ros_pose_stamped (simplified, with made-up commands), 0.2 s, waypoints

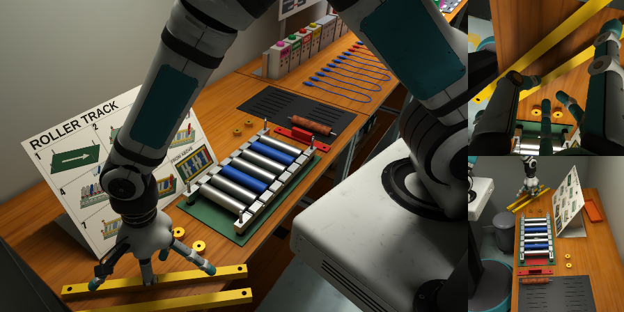R 370 367 61, 0 -1 -100, 84 -55 0, 37, tips 0 -27 147, 109 -35 133, 16 21 146, -15 21 147, -113 -37 129. Base. Camera -41 501 662, 60 -50 -63, -65 -76 -1
pose: {position: {x: 0.3696, y: 0.3670, z: 0.0608}, orientation: {x: 0.880, y: 0.476, z: -0.002, w: 0.002}}
gripper: {position: 0.0373}
thumb: {thumb_x: 0.0000, thumb_y: -0.0268, thumb_z: 0.1469}
index: {index_x: 0.1091, index_y: -0.0350, index_z: 0.1327}
middle: {middle_x: 0.0159, middle_y: 0.0215, middle_z: 0.1463}
ring: {ring_x: -0.0155, ring_y: 0.0215, ring_z: 0.1465}
little: {little_x: -0.1129, little_y: -0.0366, little_z: 0.1288}
base: {forward: 0.0000, left: 0.0000, turn_left: 0.000}

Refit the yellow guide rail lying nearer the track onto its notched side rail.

pose: {position: {x: 0.3701, y: 0.3658, z: 0.0578}, orientation: {x: 0.879, y: 0.478, z: 0.000, w: 0.000}}
gripper: {position: 0.0371}
index: {index_x: 0.1130, index_y: -0.0367, index_z: 0.1285}
middle: {middle_x: 0.0160, middle_y: 0.0215, middle_z: 0.1462}
ring: {ring_x: -0.0154, ring_y: 0.0212, ring_z: 0.1460}
little: {little_x: -0.1129, little_y: -0.0366, little_z: 0.1287}
